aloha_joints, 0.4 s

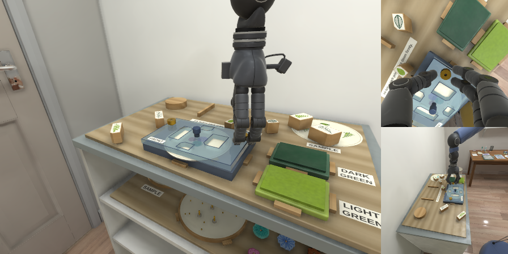R joints 94 58 -115 104 -68 -3 -81, 701 -432 74, 0 1 -100, -81 -59 0, 32, tips 0 -28 177, 15 27 178, -15 26 178. Torso joints 800. Camera 321 -587 276, 70 57 -43, 61 -79 -5
[1.648, 1.006, -2.015, 1.813, -1.189, -0.052, -1.410, 0.21, 0.000, -0.028, 0.177, 0.015, 0.027, 0.178, -0.015, 0.026, 0.178, 0.800]

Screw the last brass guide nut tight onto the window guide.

[1.700, 0.995, -2.094, 1.826, -1.147, -0.041, -2.208, 0.21, 0.000, -0.028, 0.176, 0.015, 0.027, 0.178, -0.015, 0.027, 0.178, 0.801]
